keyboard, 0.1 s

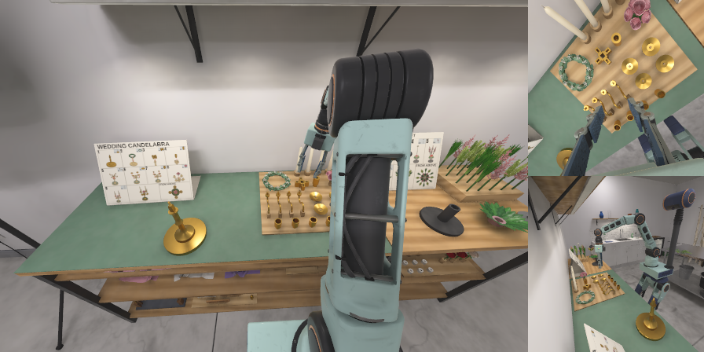R 181 441 564, -11 99 5, 90 12 -42, 54. Base. Camera 676, 0 64 77, 100 0 0

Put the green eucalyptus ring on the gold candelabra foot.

> a8 f17 w14 e3 j1
